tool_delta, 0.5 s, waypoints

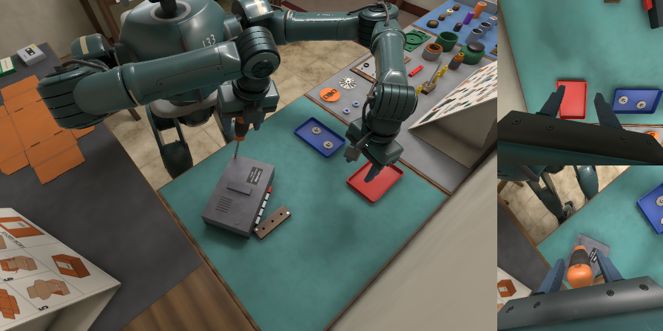R -40 463 421, -19 97 15, 95 14 28, 58. L 239 565 369, 0 100 0, -46 0 89, 55. Base. Camera 676, -4 83 56, 100 5 0

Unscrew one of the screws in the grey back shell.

R500500500500500500451 L500500500 B500500500
